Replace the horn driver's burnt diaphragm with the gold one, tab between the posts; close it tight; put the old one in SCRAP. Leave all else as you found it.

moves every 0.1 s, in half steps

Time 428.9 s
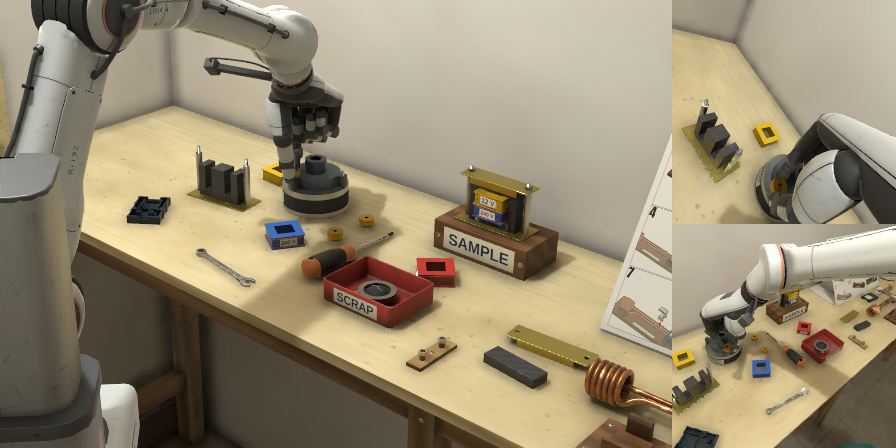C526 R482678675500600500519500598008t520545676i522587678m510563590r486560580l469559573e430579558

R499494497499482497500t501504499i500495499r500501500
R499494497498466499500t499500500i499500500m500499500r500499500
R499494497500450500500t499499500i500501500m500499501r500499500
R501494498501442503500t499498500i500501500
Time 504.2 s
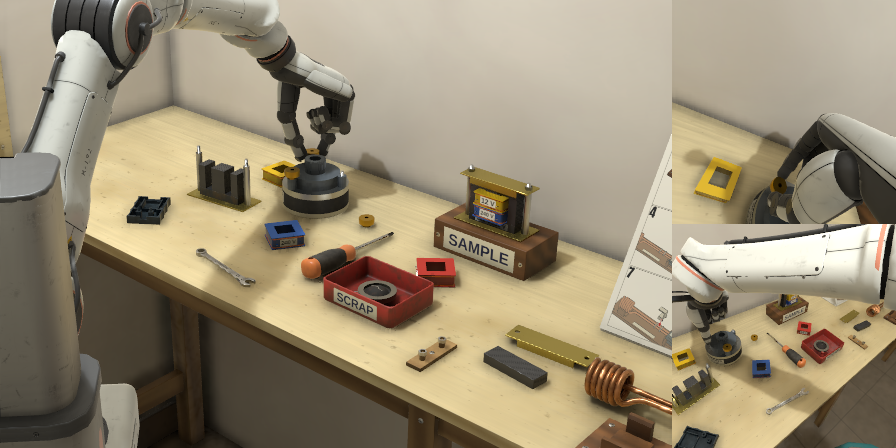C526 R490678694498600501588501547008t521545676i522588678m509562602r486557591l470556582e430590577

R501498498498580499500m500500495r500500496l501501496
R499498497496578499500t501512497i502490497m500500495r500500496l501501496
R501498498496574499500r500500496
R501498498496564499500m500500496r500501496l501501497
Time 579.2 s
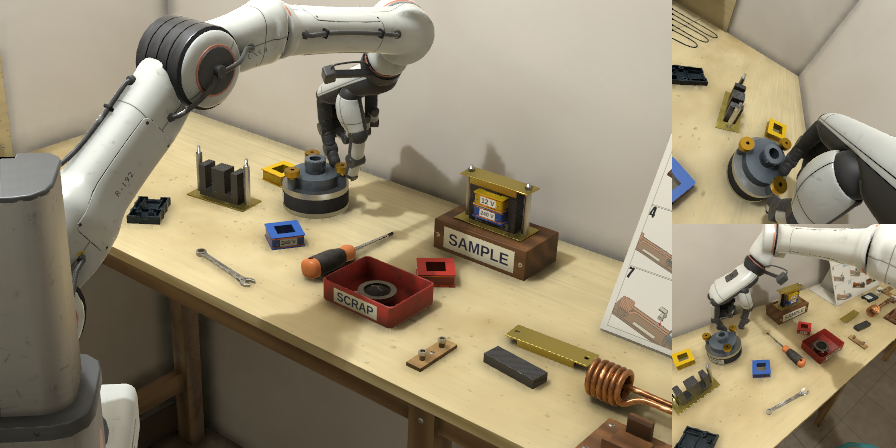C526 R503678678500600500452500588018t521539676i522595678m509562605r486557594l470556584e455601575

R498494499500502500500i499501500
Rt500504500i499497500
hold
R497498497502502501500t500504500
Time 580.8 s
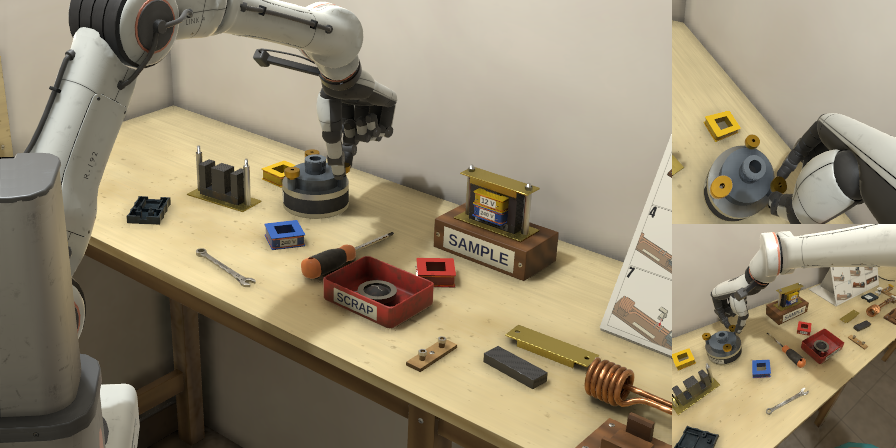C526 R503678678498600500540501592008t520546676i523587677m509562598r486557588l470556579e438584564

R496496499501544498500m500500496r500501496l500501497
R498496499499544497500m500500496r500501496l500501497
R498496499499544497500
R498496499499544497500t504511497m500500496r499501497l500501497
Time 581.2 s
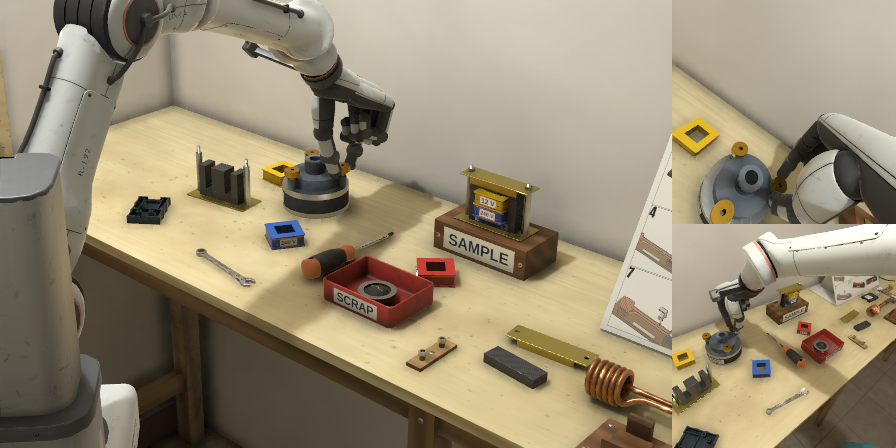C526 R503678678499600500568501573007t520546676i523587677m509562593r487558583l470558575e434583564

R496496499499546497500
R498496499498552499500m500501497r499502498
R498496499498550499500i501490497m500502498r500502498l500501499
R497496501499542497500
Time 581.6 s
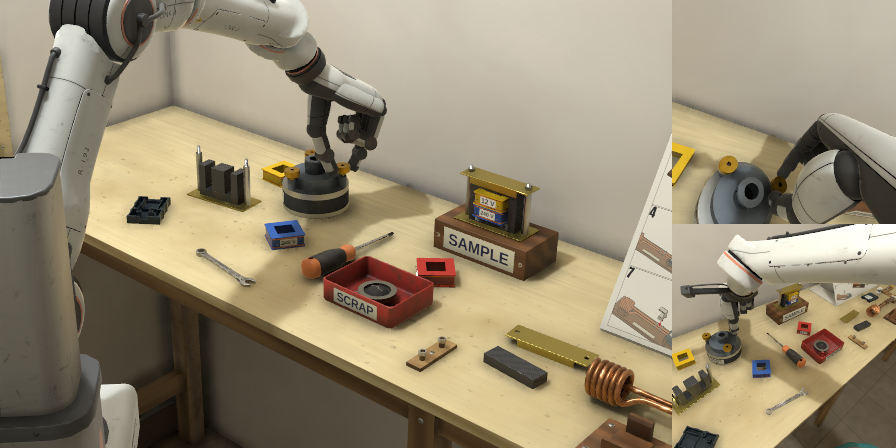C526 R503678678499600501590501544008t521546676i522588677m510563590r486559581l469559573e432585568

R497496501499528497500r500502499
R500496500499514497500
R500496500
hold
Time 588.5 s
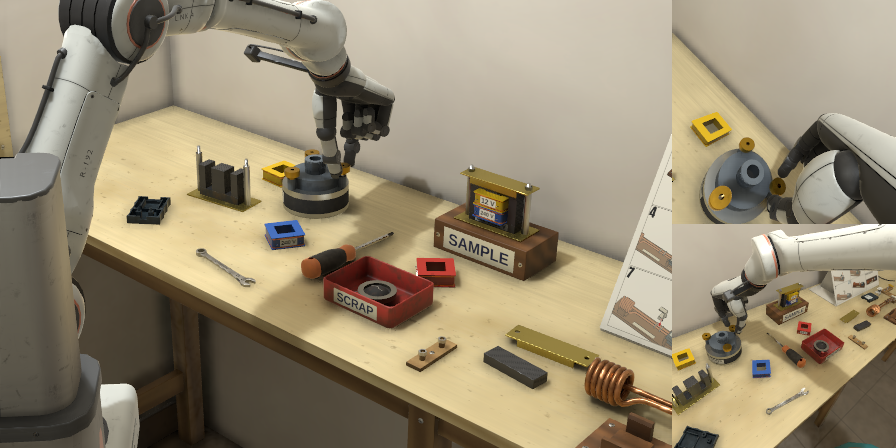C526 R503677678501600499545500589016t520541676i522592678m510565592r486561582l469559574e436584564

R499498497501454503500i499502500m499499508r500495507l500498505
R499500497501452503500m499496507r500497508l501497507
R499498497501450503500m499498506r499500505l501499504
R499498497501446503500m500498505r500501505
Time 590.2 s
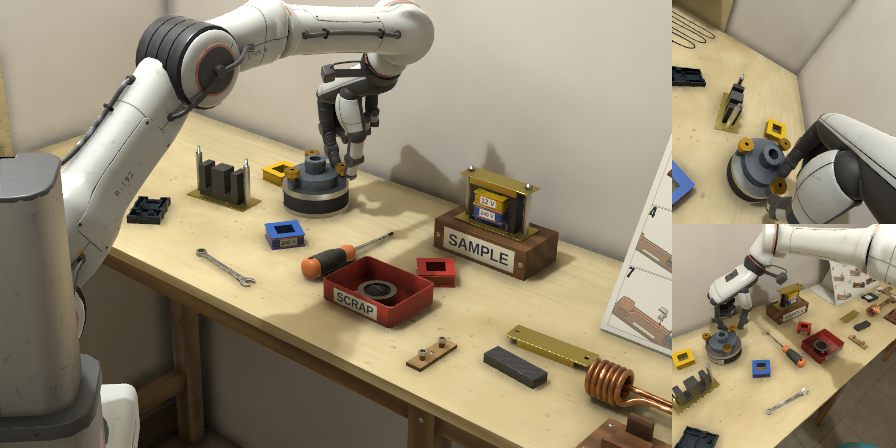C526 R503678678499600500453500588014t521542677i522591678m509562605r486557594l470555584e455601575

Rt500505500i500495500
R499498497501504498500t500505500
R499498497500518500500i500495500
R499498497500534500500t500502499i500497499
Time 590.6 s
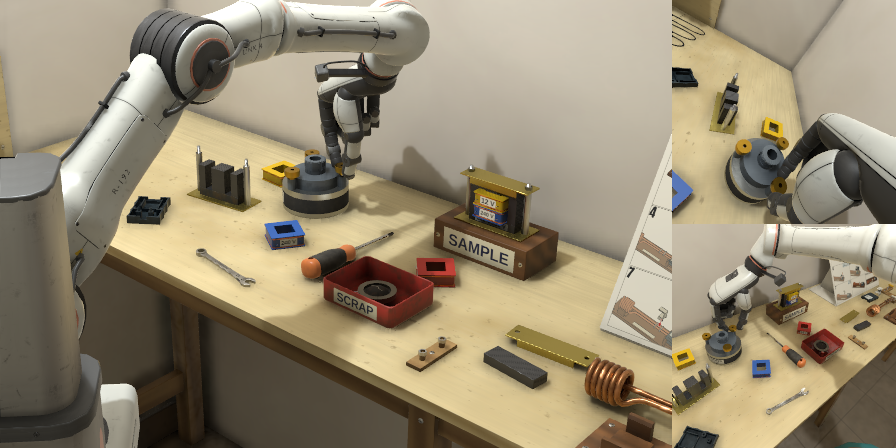C526 R503678678499600500462500592009t521545677i522588679m509562605r486557594l470555584e453599573

R499498497500552500500t501506498i501493498m500500497r500500497l500500498
R499498497501566498500t502511496i502489496m500499495r500500496l501501496
R499496497503568499500t502512497i502488497m500500495r500500496
R499496497503560499500t502512497m500500495r500500496l501501496
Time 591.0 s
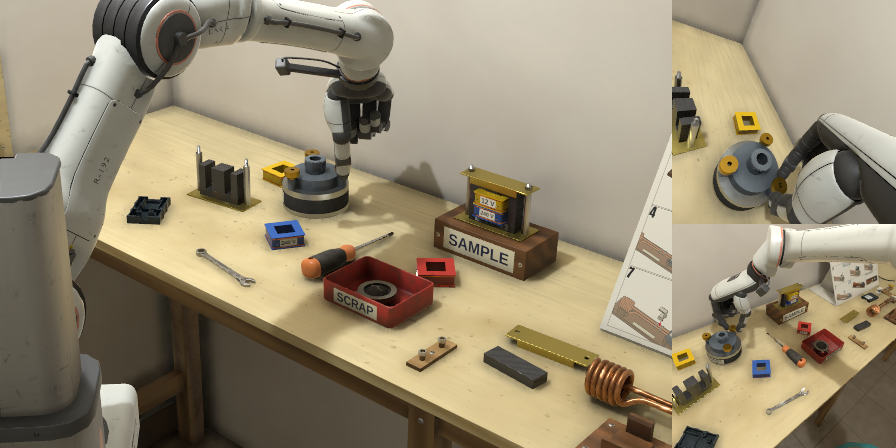C526 R503678678499600500507500600007t521546676i523587678m509562600r486557590l470556581e444589567

R499496497501556498500m500500495r500500496l501501497
R499496497499552497500i501488496m500500496r500500496l501501497
R499496497501548498500m500500496r500501496l500501497
R499496497501546498500m500500496r500501496l500501497
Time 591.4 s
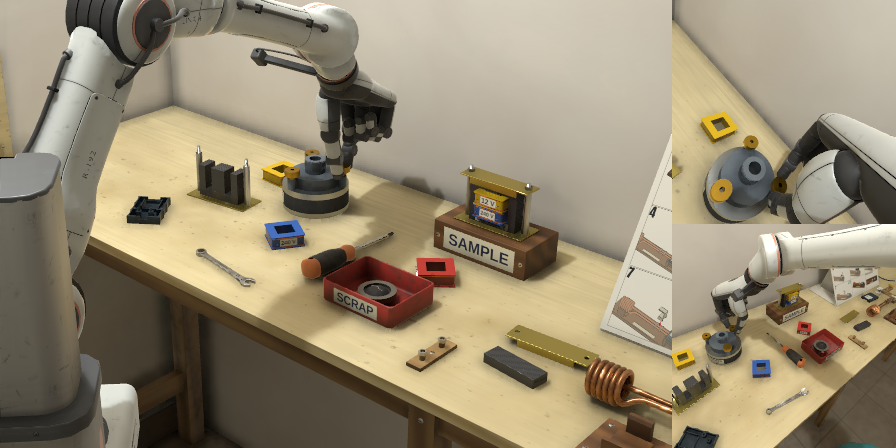C526 R503678678498600500544500590007t521546676i522587678m509562595r486558585l470558576e438584564

R498496499499544497500
R498496499499546497500m500500496r499501496l500501497
R496496499499546497500
R498496499499546497500m500501497r499501497
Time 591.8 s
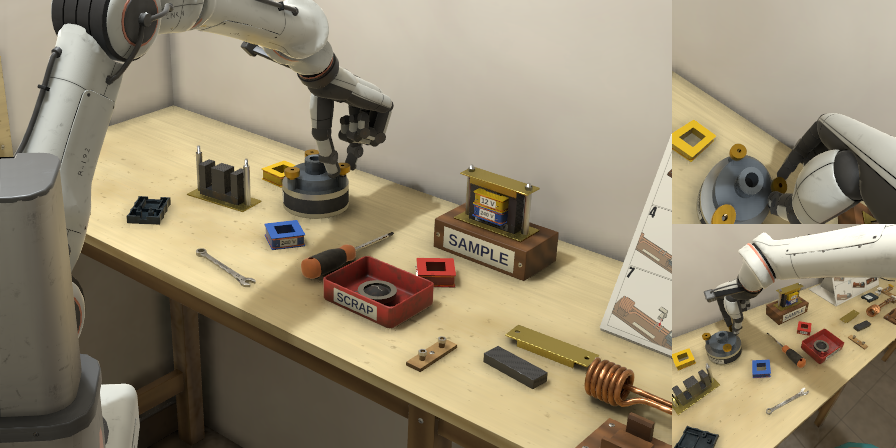C526 R503678678499600501572500569008t520546676i522587678m509562591r486558581l469559573e434583564

R498498499498548499500m500502498r500502498
R499498497498550499500
R499496497499548497500
R498496499499540497500
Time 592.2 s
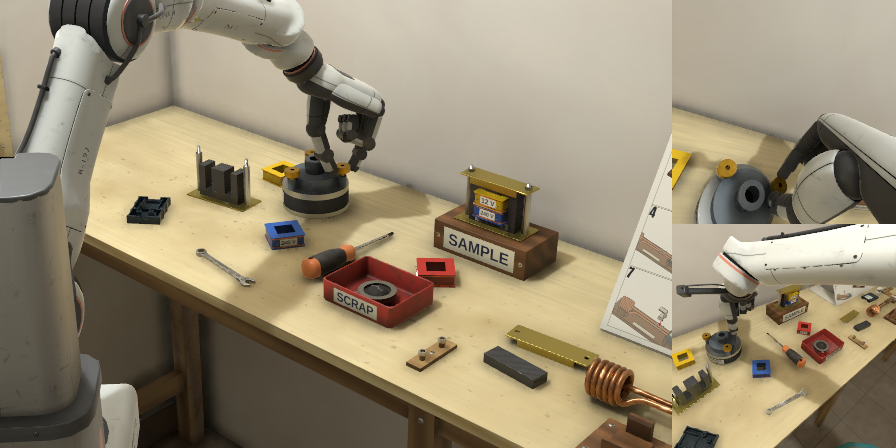C526 R503678678499600501592500539009t521546676i522587678m509564589r486560580l469559573e431585569

R498496499498526499500
R499496497498512499500
hold
hold
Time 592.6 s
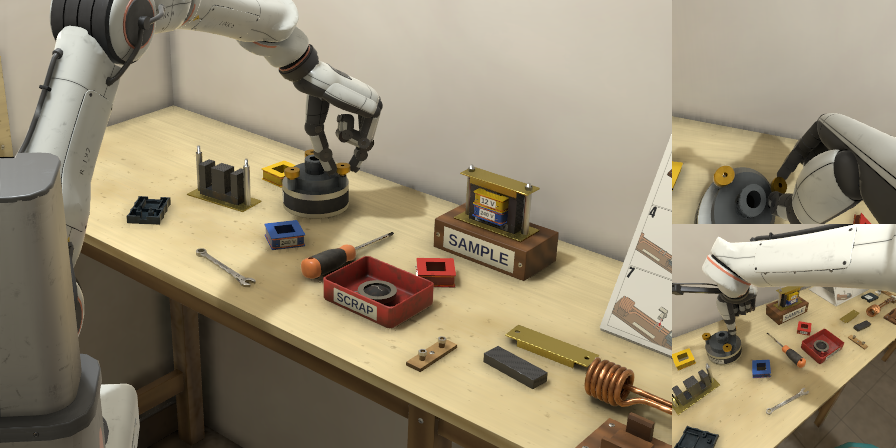C526 R503678678500600500595500531009t521546676i522587678m509564589r486560580l469559573e431586571

R498496499500492500500t502510498i501491498r499501500
R498496499500480500500t501504499i501496499r500501500
R499496497500460500500t500499500i500501500r500500499
R499496497500444500500r500499500
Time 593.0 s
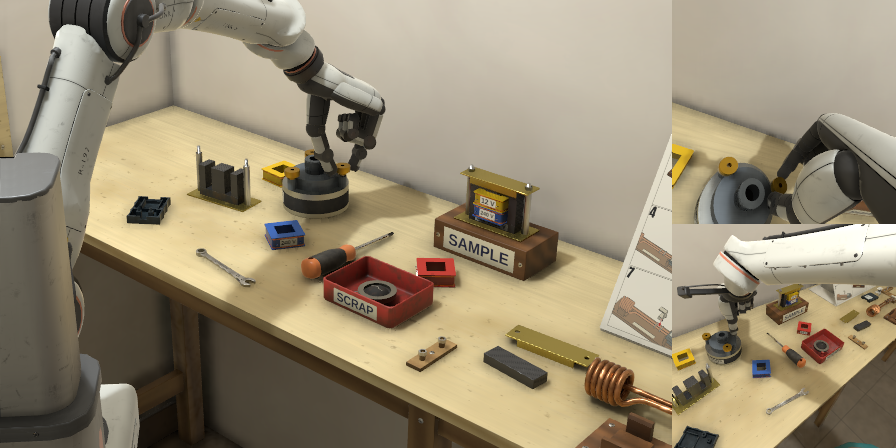C526 R503678678500600499586501552011t521545677i522589678m509564589r486560580l469559573e432585569

R499494497501442498500t500498500i500501500
R501494498503448499500t500497500i500501500
R501496498502452501500t500495500i500504500m500499502r500500501l500499501
R501496496502454501500m500498507r500500505l500499502
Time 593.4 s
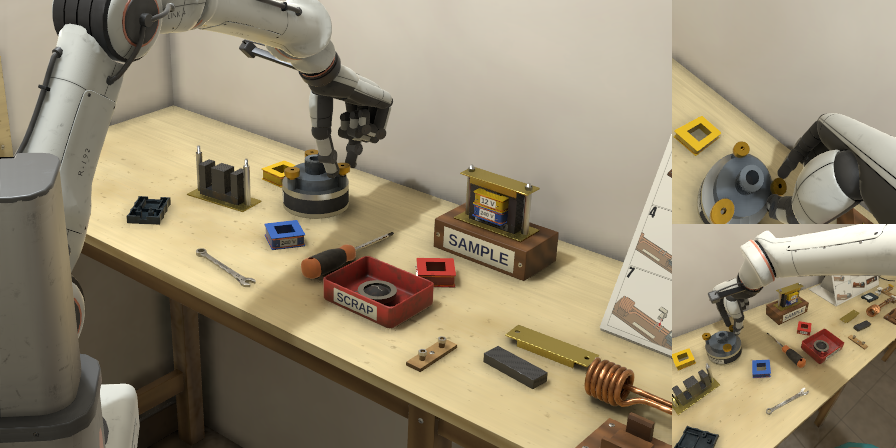C526 R503677678501600499559501581016t521541677i522592678m510563590r486559581l469558573e434583564

R501496496502456501500m500499505r500499505l501497507
R501498498501456503500m499499510r500498510l500499506
R499498497501454503500m499500506l500499503
R499500497501452503500m499501506r500499506l500500502
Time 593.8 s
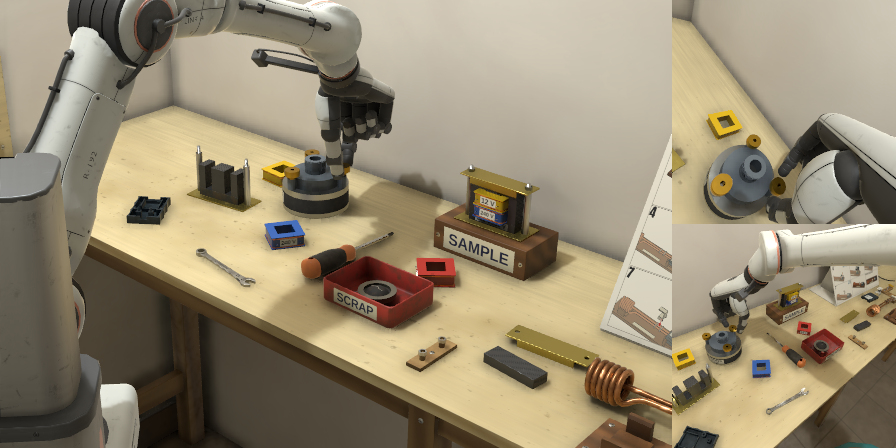C526 R503677678501600499528501596018t521539677i522594678m509562600r486557591l469557579e438585564

R499498497501450503500m500500503r500500503l501500502
R499498497501446503500i499500500m500500503r500500502
R499498497501440503500m500500503l501500502
R499500497501436503500m500500503r500500501l500500502
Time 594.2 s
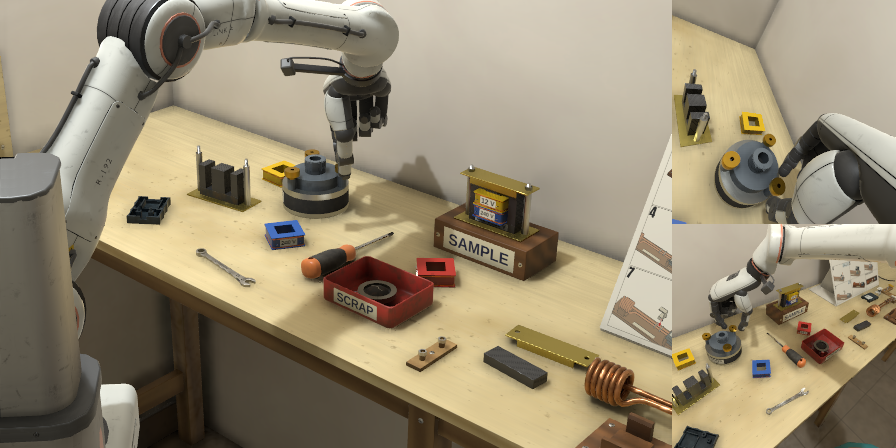C526 R503677678501600500486500599018t521539677i521594678m509562603r486557593l470556582e445590568

R499500497501438503500l500500502
R499500497499448502500l500500502
R499502497499464502500
R499502497499480502500l501499501
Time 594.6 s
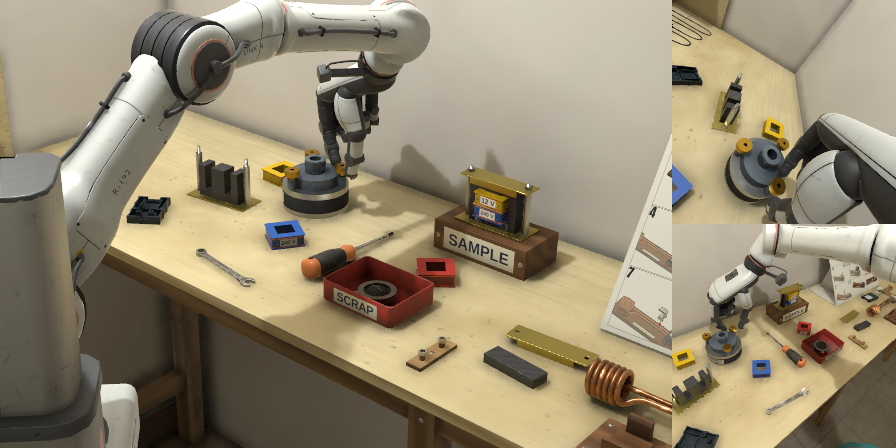C526 R503678678501600501453500588018t521539677i521594678m509561605r486557594l469556584e453599574

hold
R497498497
hold
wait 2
Rt500504500i500494500
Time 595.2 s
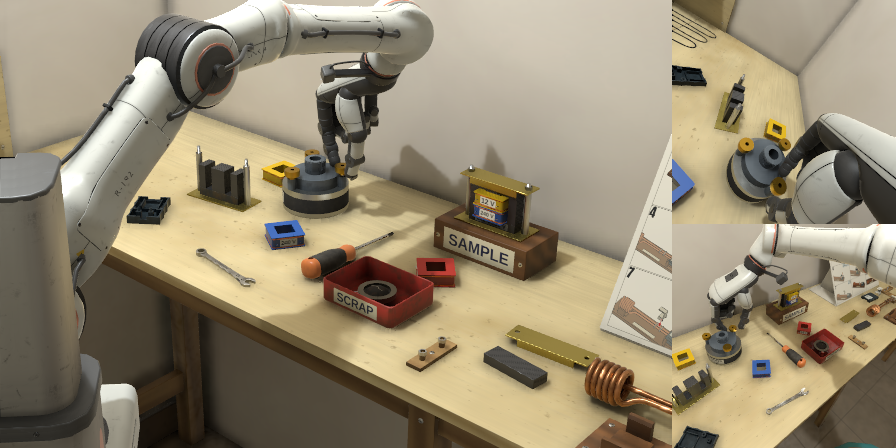C526 R503678678500600500452500588018t521539677i521594678m509561605r486557594l470555584e454601574

Rt501505500i501493500m499500501
R498498499500502500500i501493499
Rt500504500i501493499
R499498497500502500500t500504500i500499500
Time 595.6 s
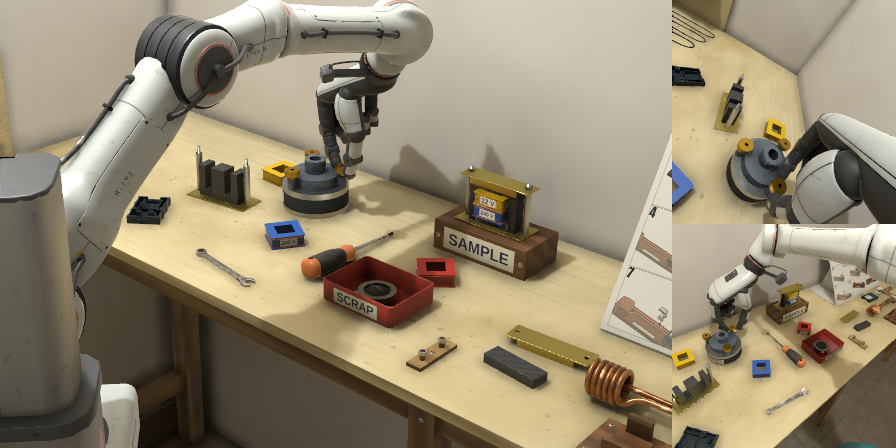C526 R503678678500600500453500588010t521544677i522587678m508561606r486557594l470555584e454601574

R499498497500504500500t500503499i500496499m500501499r500500499
R499498497500516500500t501507497i501491497m500500496r500500496l500501497
R499498497500532500500t501511497i501487496m501500495l501500496
R499496497500554500500m501500495r500500496l501501496
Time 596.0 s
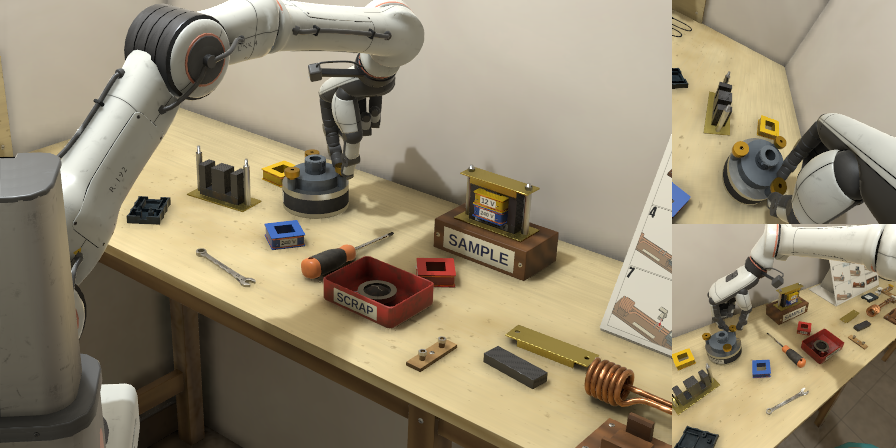C526 R503678678499600499470500595008t521545676i522586678m509562602r486557590l470556581e452597572

R499496496500568500500m500500495r500500496l501501496
R499496496503568499500t502511497m500500496r500500496
R499496497503560497500m500500496r500501496l500501497
R499496497501556498500m500500496r499501496l500501497
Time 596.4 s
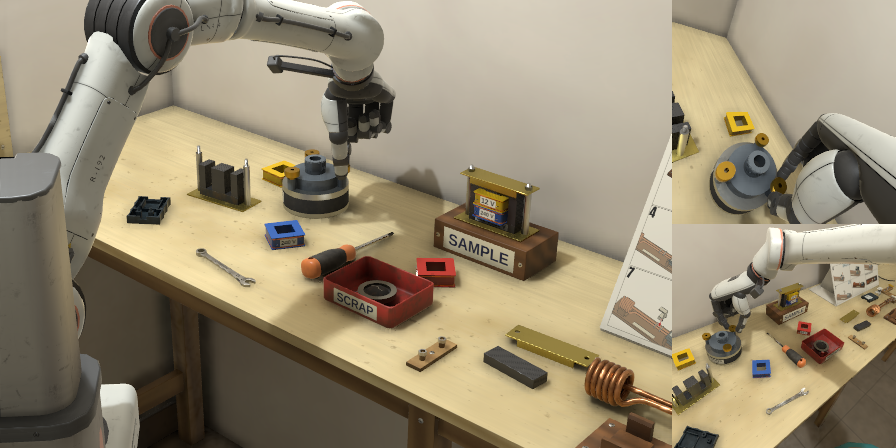C526 R503678678499600500518500598008t521545676i522586678m509562596r487557585l470557577e442587566

R497496497499552497500
R497496497499546497500m500500496r499501496l500501497
R497496497501544498500
R499496497501546498500m500500496l500501497
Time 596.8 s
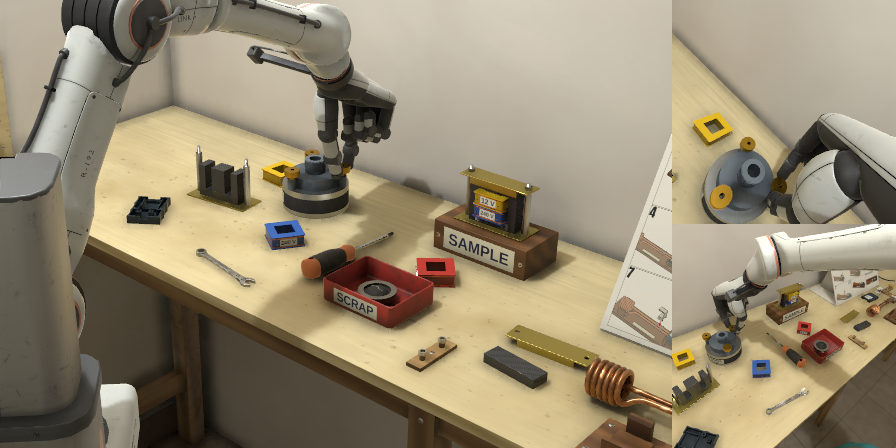C526 R503678678499600500552500586008t521545676i522587678m509562592r486558581l469559574e436584564

R498496499499546497500m500501497r500502498
R496496499499546497500
R496496499498546499500
R496496499498548499500m500501499r500502499
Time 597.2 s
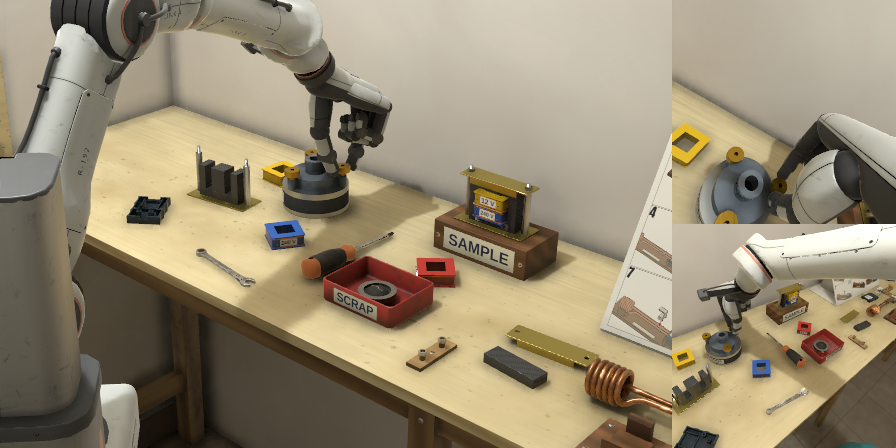C526 R503678678499600500578501563008t521545676i522587678m509563590r486560580l469559572e433583565

R498498499498552499500
R498496499499550497500
R498496499499540497500
R498496499498526499500
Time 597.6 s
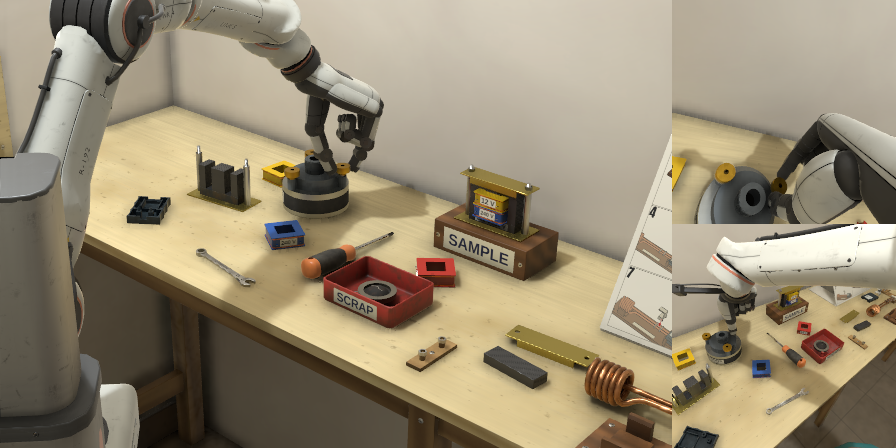C526 R503678678500600501594500534009t521545676i522586678m509564589r486561579l469559572e431586570

R498496499498512499500
hold
hold
R499496497500492500500t501506499i501493498
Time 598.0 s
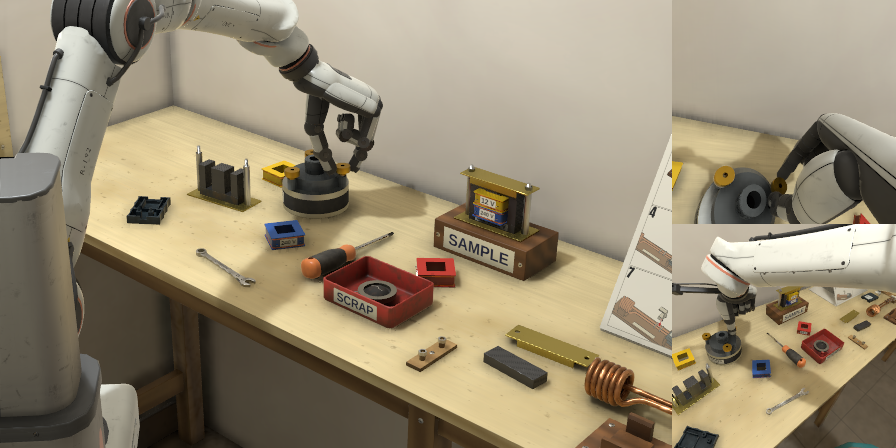C526 R503678678500600500595500532009t521545676i522587678m509564589r486561579l469559572e431587571

R499496497500482500500t500501500i500499500
R499496497500462500500t500499500i500501500
R497496497500442500500t500498500i500501500
R499494497502442501500t500498500i500502500
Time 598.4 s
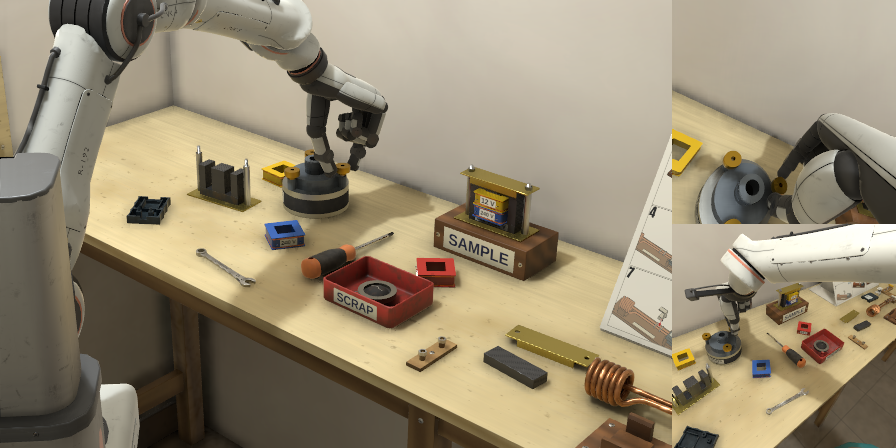C526 R503678678500600499579501561012t521543676i522590679m509564589r486561579l469559572e432584567

R501494498502448501500t500497500
R501496496502452501500t500497500i500505499m500500503r500499502l500499502
R501496496502454501500t500497500m500498510r500497509l501497508
R501496496502456501500m500499507r500499507l500498506
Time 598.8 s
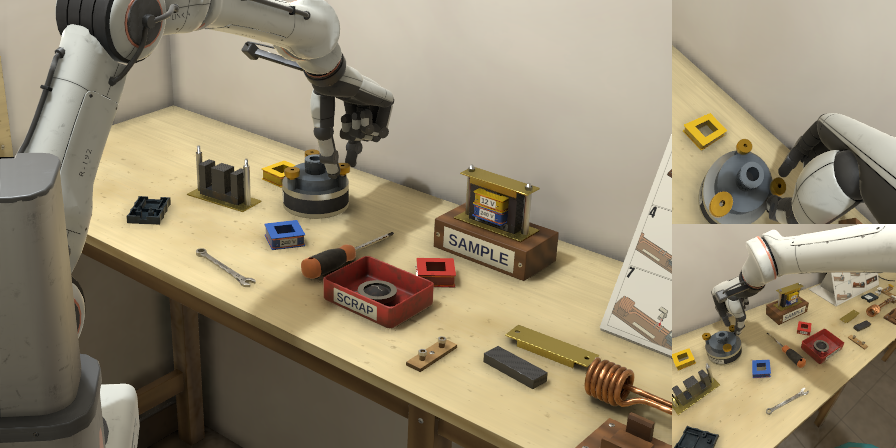C526 R503677678500600499552501585017t521540676i522594678m510563595r486559585l469557577e435583564

R501498498502456501500m499499509r500499504
R499498497502454501500m499499507r500497505l501498504
R499500497501452503500m499499507r500497505l502498504
R499498497501450503500m500500503r500499506l501499505
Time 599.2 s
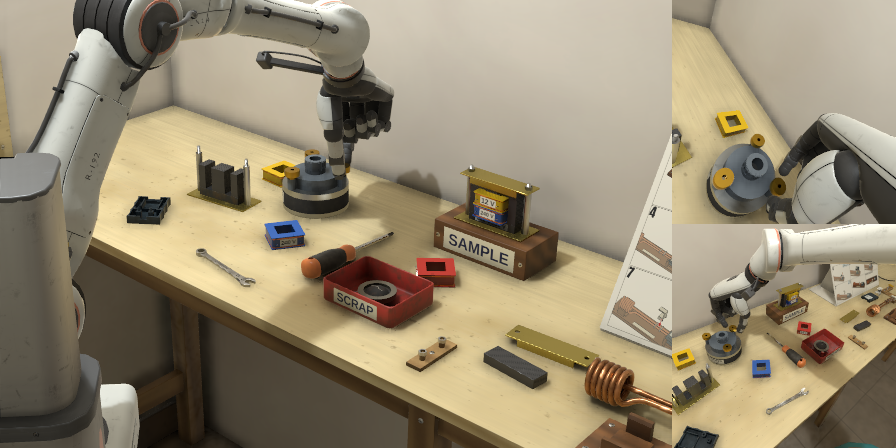C526 R503677678501600499519501598018t521539676i522595678m509561603r486556591l470555582e440585565

R501498498501446503500m500501503r500500503
R499498497501440503500r500501502
R499498497501438503500
R499498497501438503500
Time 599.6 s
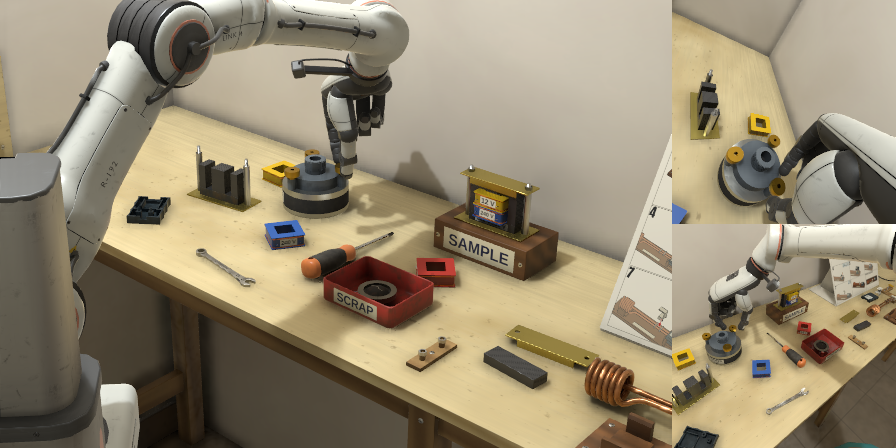C526 R503677678501600500474500597018t521539676i522595678m509562605r486557594l470555584e448592569

R499500497499448502500
R499504497499464502500
R499502497499482502500
hold
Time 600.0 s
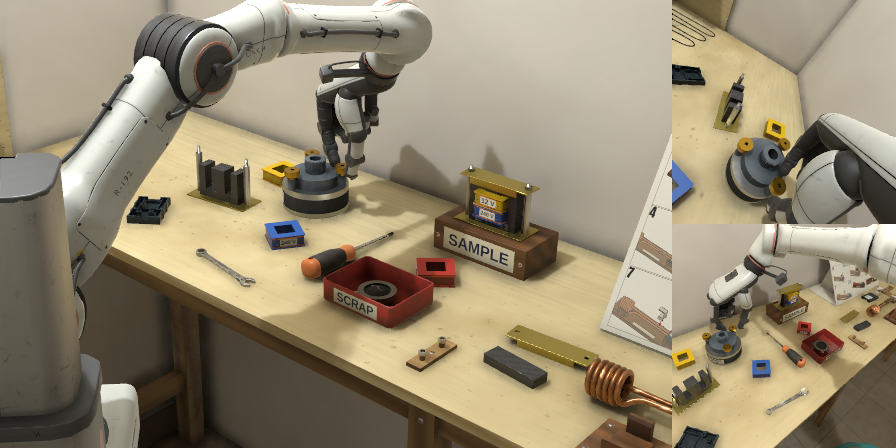C526 R503678678501600500453500588018t521539676i522595678m509562605r486557594l470555584e454600574

R499498497499498502500
hold
hold
R497496497i499500500
R497496497500502500500t501504500i500497500
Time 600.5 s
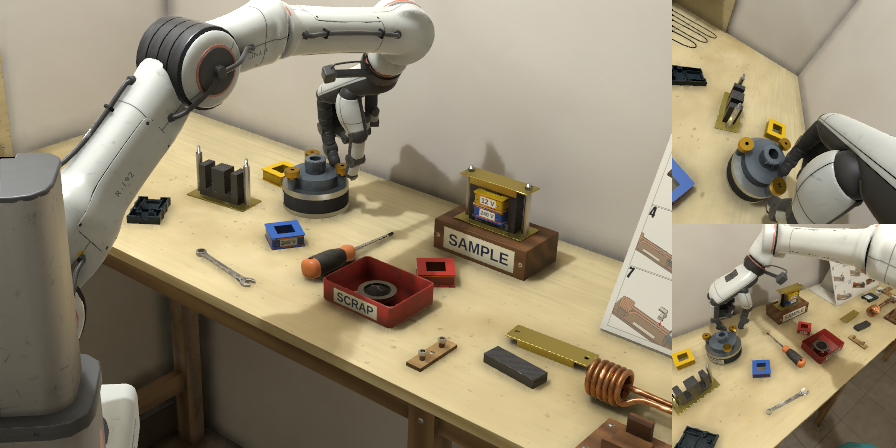C526 R503678678500600500452500588018t521539676i522595678m509562605r486557594l470555584e455601575

hold
R499496497500502500500i500496500
R499498497t500503500i499497500
R499498497500504500500i500497500
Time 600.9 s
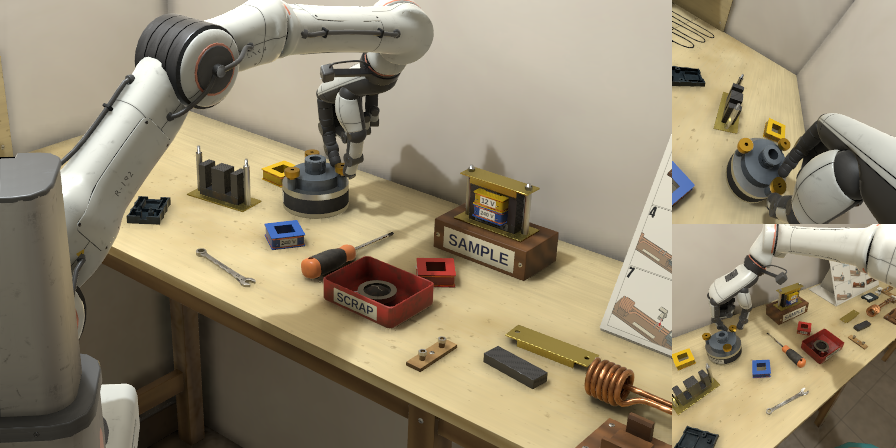C526 R503678678500600500453500588012t521544676i522592678m509562605r486557594l470555584e454600574

R499498497500518500500t500503500i500496500
R498498499500532500500t500498500i500496500
R496496499502550501500i500496500
R497496497503566499500t501502500i500499500
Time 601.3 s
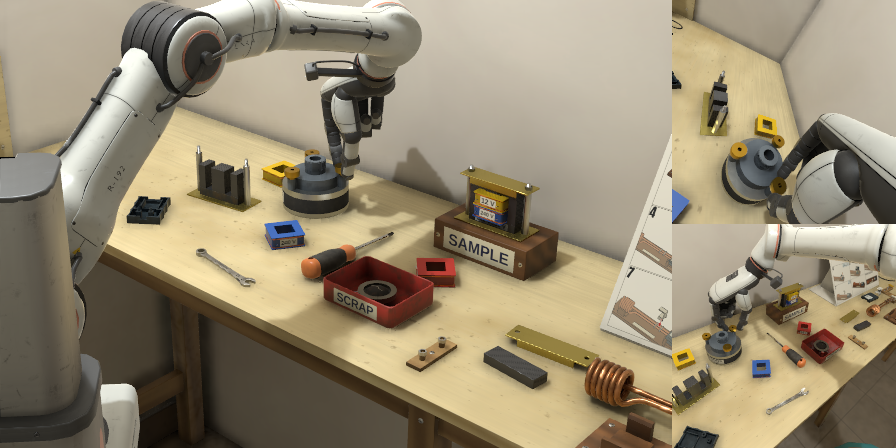C526 R503678678499600500475500597011t521543676i522588678m509562606r486557594l470555584e450594571

R499494497501568498500t501508498i501495498m500500497r499500497l500500498
R499496497501560498500t501513497i501490497m500499495r500500496l501501496
R499496497501554498500t501512497i501489497r500500496
R499496497501550498500i501490497m500500495r500500496l501501496
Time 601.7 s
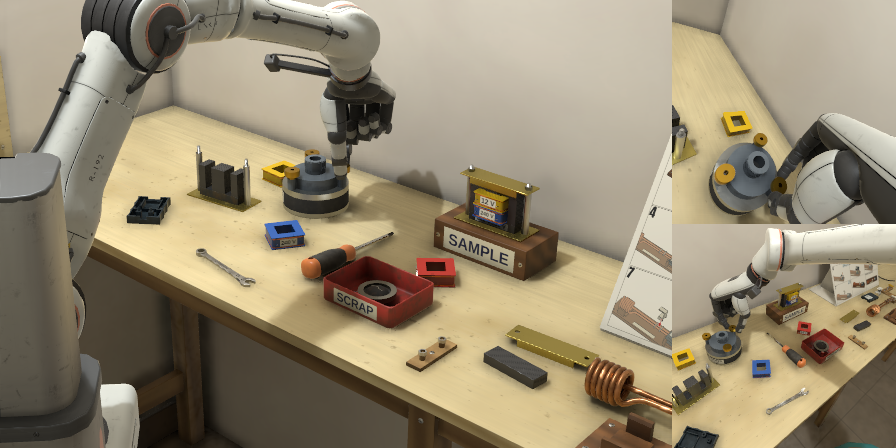C526 R503678678498600500522501598008t521546676i522587678m509562602r486557590l470556581e441586565

R499496497501548498500m500500495r500500496l501501497
R499496497499546497500r500500496l501501497
R499496497499546497500t502511497m500500496r500501496l500501497
R498496499499546497500m500500496r500501496l500501497
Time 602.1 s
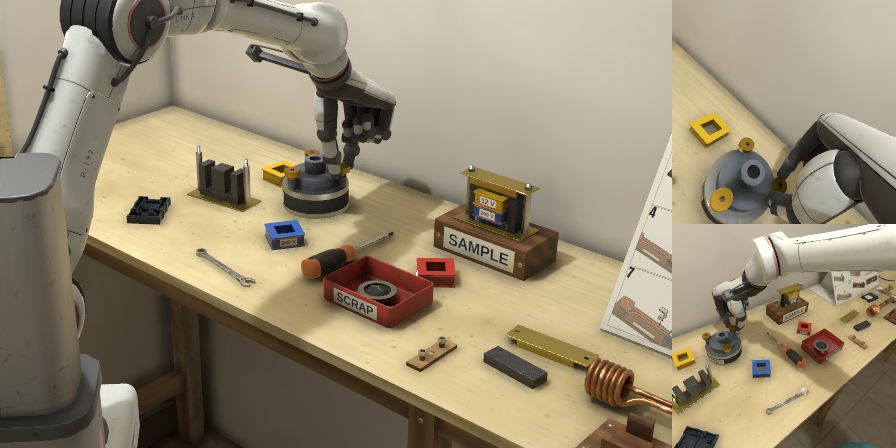C526 R503678678498600500555501583008t521546676i522587678m509562596r486557585l470557577e436584564

R498496499499544497500
R499496497499546497500m500500496r499501497l500501497
R499496497499548497500
R498496499498550499500m500501497r499502498
